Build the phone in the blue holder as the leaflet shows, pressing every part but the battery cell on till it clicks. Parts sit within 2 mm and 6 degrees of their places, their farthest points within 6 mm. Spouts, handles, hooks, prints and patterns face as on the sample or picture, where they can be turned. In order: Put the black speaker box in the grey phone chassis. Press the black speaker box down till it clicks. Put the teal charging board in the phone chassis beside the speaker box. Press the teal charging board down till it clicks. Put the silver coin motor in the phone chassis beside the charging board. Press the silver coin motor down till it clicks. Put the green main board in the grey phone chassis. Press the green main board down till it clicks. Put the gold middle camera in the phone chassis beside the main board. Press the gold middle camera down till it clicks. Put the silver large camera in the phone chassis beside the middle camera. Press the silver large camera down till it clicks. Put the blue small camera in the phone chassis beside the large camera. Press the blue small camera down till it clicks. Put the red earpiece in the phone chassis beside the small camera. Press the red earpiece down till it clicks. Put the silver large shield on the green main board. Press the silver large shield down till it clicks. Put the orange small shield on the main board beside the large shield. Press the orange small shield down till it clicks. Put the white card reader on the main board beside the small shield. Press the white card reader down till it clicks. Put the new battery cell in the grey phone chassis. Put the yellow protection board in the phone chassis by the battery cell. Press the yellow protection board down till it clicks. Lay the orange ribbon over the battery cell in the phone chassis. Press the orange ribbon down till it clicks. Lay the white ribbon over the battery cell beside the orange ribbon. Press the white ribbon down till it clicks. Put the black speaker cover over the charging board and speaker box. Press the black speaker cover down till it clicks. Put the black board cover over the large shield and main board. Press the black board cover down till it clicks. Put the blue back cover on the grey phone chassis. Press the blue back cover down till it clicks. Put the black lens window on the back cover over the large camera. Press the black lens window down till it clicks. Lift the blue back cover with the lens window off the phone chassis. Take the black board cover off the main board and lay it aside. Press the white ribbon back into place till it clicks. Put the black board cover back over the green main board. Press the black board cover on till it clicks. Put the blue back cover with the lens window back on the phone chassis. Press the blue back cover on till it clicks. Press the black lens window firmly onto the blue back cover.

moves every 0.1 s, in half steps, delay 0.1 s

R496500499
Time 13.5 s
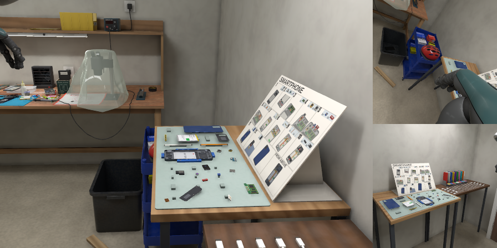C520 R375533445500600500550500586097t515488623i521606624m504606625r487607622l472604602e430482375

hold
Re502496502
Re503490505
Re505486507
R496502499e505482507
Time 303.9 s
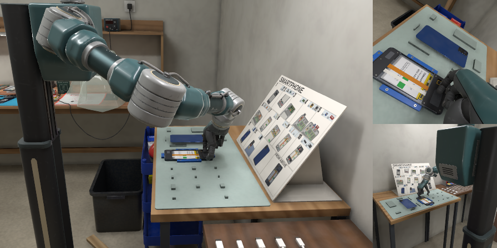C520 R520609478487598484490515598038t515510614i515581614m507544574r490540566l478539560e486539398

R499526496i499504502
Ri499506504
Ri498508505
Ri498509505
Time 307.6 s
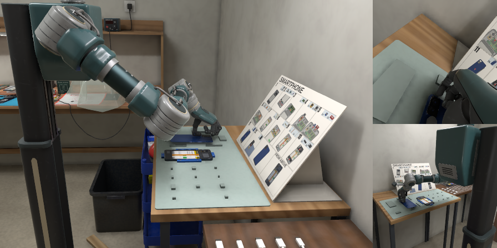C520 R523612527501600505600499505024t516520607i517573608m506544574r490540566l479539560e488563440

hold
Rt500501499i500499499
Rt500503498i501496498m500500498r500500498l500500498
Rt500506498i501493497m500500497r500500497l501500497
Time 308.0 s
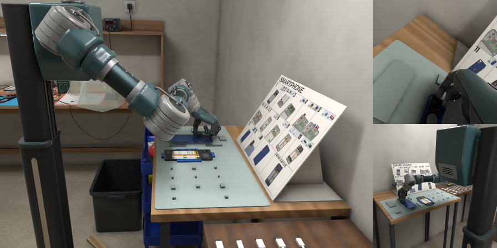C520 R523612527501600505600499505018t517524606i517569608m506544574r490540566l479539560e488563440

Rt500507498m500500497r500500497
Rt500508498i501492498m500500497r500500497l501501497
Rt501508498m500500497r500500497
Rm500500497r500500497l500500498
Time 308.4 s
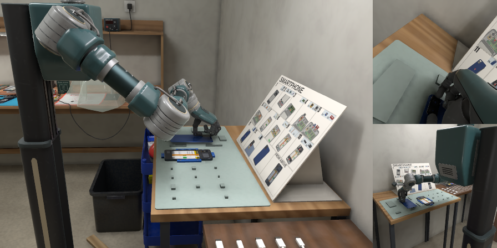C520 R523612527501600505600499505018t517524606i517569608m506544570r490540562l479540556e488563440

Rm500500497r500500497l500500498
hold
R498496502m500500497r500501497l500501498
R498492502
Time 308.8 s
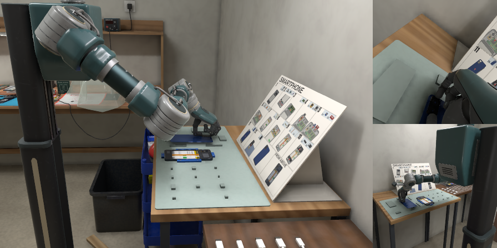C520 R523612527501600505600499505018t517524607i517569608m506544567r490540559l479540554e488563440

R498484502i501492497m500500497l500501498
R498480502
R498484502t500508497i501493497m500501498r499501499
Rt500507497l500501499
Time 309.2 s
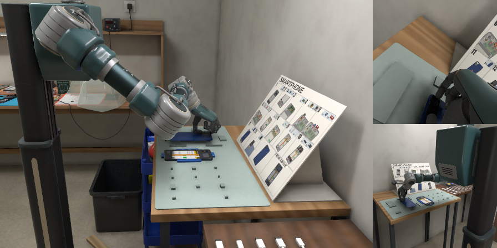C520 R522609527501600505600499505018t517524607i517569608m506544564r490541557l478541552e488562440

hold
Ri501494497r500501499
Rr500502499
R498496491
R497494473498500500500t500508497i501492497
R494494442
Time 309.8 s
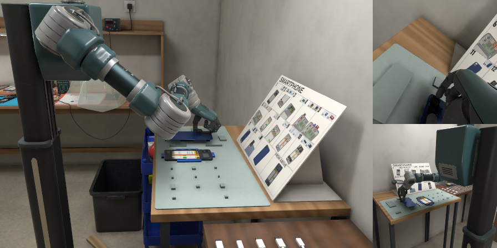C520 R522609526501600505600499505018t517524607i517569608m506545563r490543556l478542551e489562440

R491496407496498501500e492488411
R488498380496498501500e482480387
R487498372496498501500e473476379
R488504390496498501500e468478397
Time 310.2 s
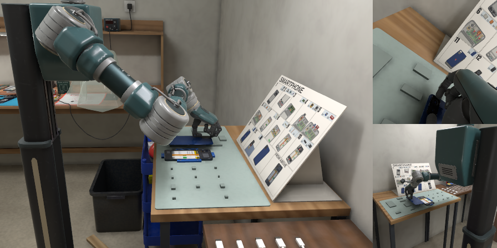C520 R521608509501600502600499506018t517524607i517569608m506545563r490543556l478542551e487560423

R492510423e473484428
R495510458e483490460
R497506485498500500500
hold
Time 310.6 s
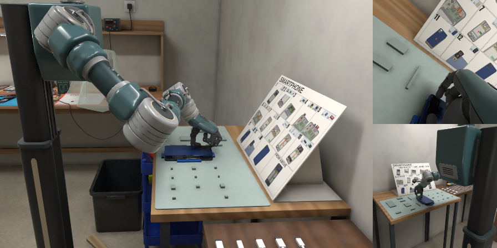C520 R520609491500600501600500506018t517524607i517569608m506545563r490543556l478542551e481557407

hold
hold
R500504500
R500510502498500500500
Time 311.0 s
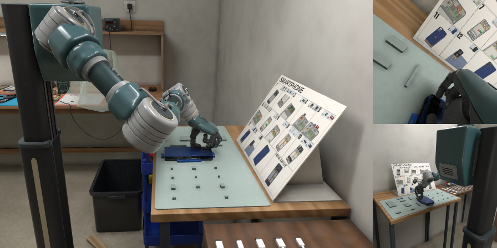C520 R520610491500600500600500506018t517524607i517569608m506545563r490543556l478542551e481557407

R498512502
R497508504
hold
R498500502
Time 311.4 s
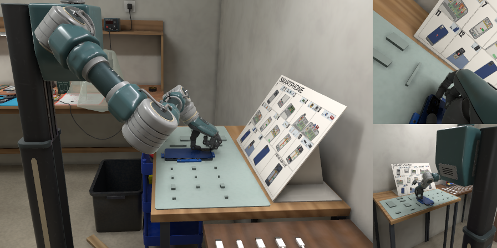C520 R520611491500600499600500506018t517524607i517569608m506545563r490543556l478542551e481558407

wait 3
Rt500504499i501496499
Rt500499500i500499500
Ri500501500
Rt500498500i500502500
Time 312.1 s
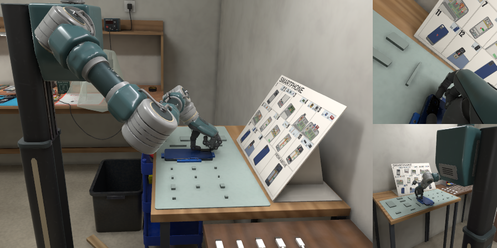C520 R520612491500600499600500506018t517524607i517569608m506545563r490543556l478542551e481558407

Rt500497500i500504500m500500501
Rt499497500i499504500m500499505r500499502l500499501
Rm500500506r500498506l501498505
Rm500500506r500498504l500498504
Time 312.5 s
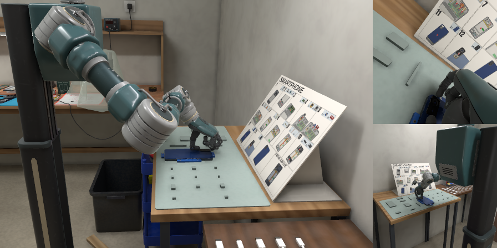C520 R520612491500600499600500506023t517521607i517572608m506544564r490543556l478542551e481558407

Rm500500506r500498506l501498506
Rm500499505r500499505
Rl501500504
Rm500500502l500500502
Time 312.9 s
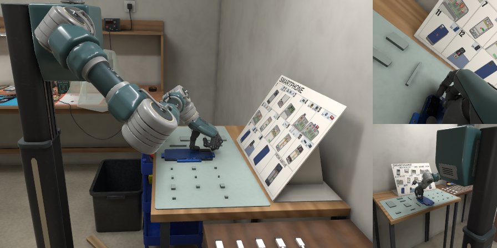C520 R520612491500600499600500506024t516520607i516574608m506544572r490540563l479539558e481558407

Rr500500501
R498498502t500498500i500502500r500500501
R498486502t499492504i499508504
R494474501t499491507i499509507
R473474493503500505500i499507506
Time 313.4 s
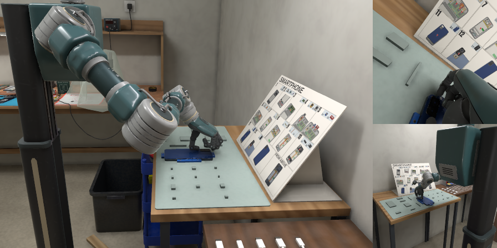C520 R520611491500600499600500506028t516518608i516576609m506544574r490540566l478539559e481557407

R446484484508502510500
R417492475514502515500e465494449
R402498470515502517500e456492441
R411500474513500517500
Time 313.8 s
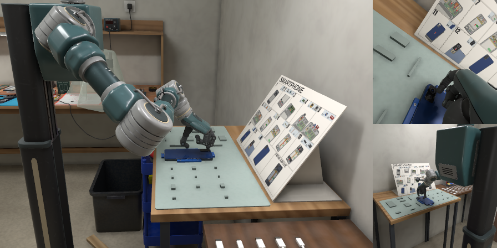C520 R510607488495600505600505506038t515511614i515583615m506544574r490540566l478539559e477557402

R432500481510500512500
R465500492505500507500
R486500497
hold
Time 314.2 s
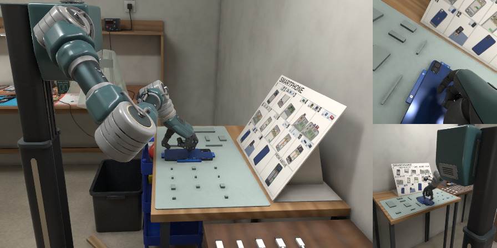C520 R496607484486598512599513506038t515511614i515583615m506544574r490540566l478539559e470556393

hold
R500504502
R500510502500502500500
R498518502
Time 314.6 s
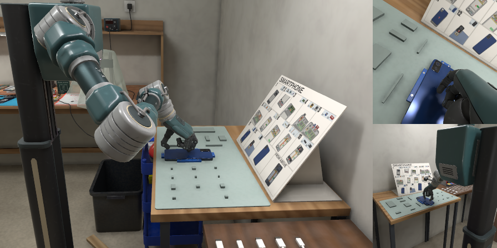C520 R496607484486598512599513506038t515511614i515583615m506544574r490540566l478539559e470556393

R498520502500500502500
R498524502499500506500
R496528501499500508500
R494528501
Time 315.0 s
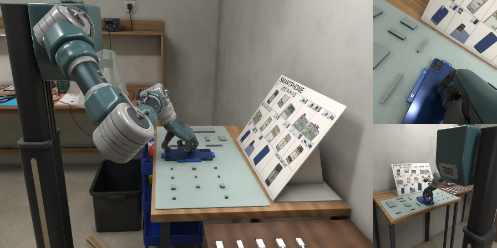C520 R497609484486598513599513505037t515511614i515581613m506544574r490540566l478539559e470556394

Ri499505504
Ri499506505
R488522500499500508500i499508505
Ri499509506
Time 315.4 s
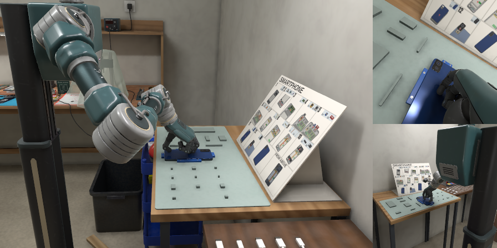C520 R497610484486598513599513505036t515511614i516579612m506544574r490540566l478539559e469557394

Ri499510506
R490510500i499510506
R490488500i499511506
R509478508i499511505e519486506
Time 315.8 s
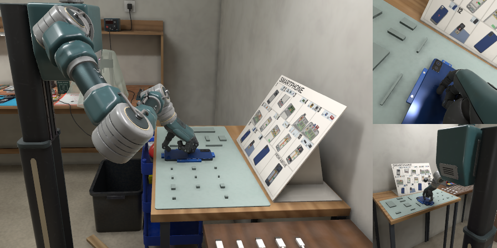C520 R496609484485598513599514505038t515511614i515582615m506544574r490540566l478539559e469557393

R541484522500500502500e531490520
R565492534500500498500i500499499e537496533
R570498537499502496500i501493497e534500539
R556498529
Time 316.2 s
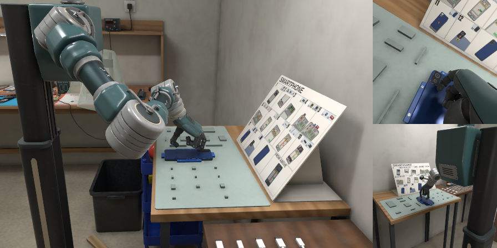C520 R505607488484598513599515505041t515511614i515589618m506544574r490540566l478539559e475556397

R528500515i500496498
R505500505
hold
hold
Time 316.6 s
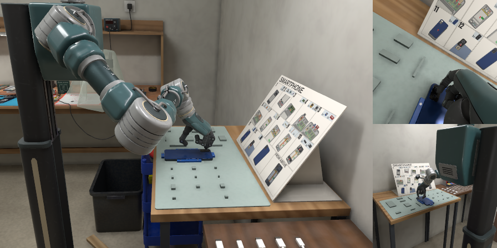C520 R511607491485598512599514504038t515511614i515584615m506544574r490540566l478539559e478555402

R498504502
R498510502
R498516502
R498520502
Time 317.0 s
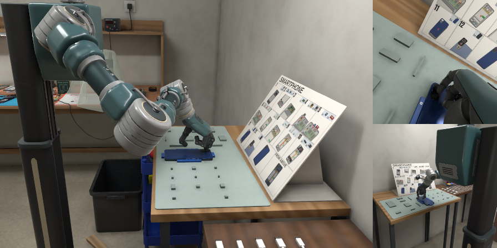C520 R511608491486598513599514504038t515511614i515584615m506544574r490540566l478539559e478556402

R498522502501500504500
R496528501
R494528499499498508500
Ri500504503
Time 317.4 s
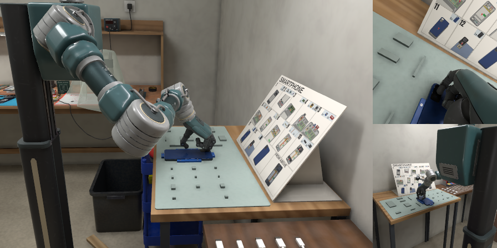C520 R512610491486598514599513504036t515511614i515580612m506544574r490540566l478539559e477557402

Ri500506504
Ri500507505
Ri500508505
R487510502t500497505i500514511
R487486502t500493510i500519514
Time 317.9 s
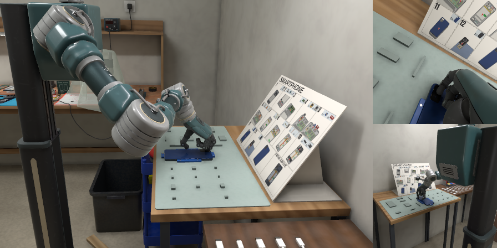C520 R512609491486598514599513505037t515511614i516579612m506544574r490540566l478539559e477557402

R486472497497500506500t499486509i502521511
R488474490495498503500t500483505i503521503
R484458475492498497500t502485500i503511497e502472476
R475428457490496488500t500491499i499505498
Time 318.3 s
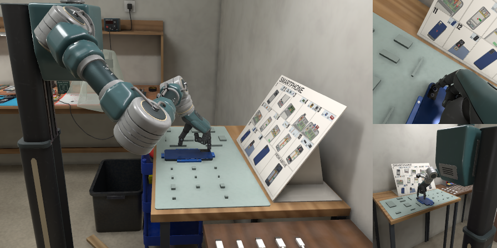C520 R510604489485598511599515505065t515494624i517601625m506544574r490540566l478539559e478555401

R465410447487496483500i498503499
R465406445487494481500
R470420454489496484500
R480440466490496488500i499500500
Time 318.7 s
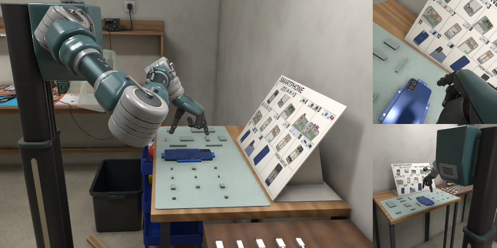C520 R505586478497600503600503507073t515488623i516606624m506544574r490540566l478539559e477547393

R487466481
R493486495
hold
hold
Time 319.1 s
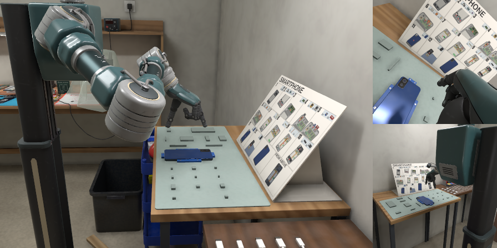C520 R503580474500600500600500509073t515488623i515605624m506544574r490540566l478539559e476543390

hold
hold
hold
hold
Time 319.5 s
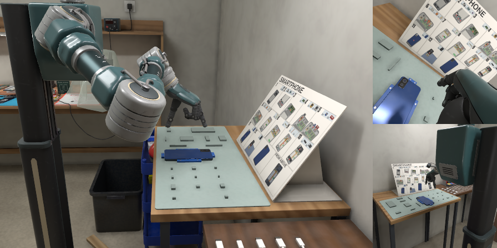C520 R503580474500600500600500509073t515488623i515605624m506544574r490540566l478539559e476543390

hold
hold
hold
hold
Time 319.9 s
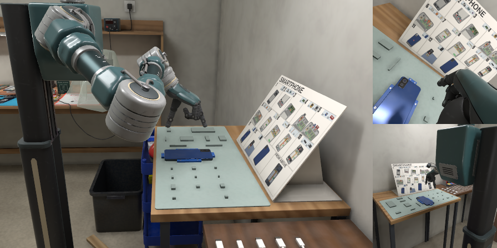C520 R503580474500600500600500509073t515488623i515605624m506544574r490540566l478539559e476543390

done
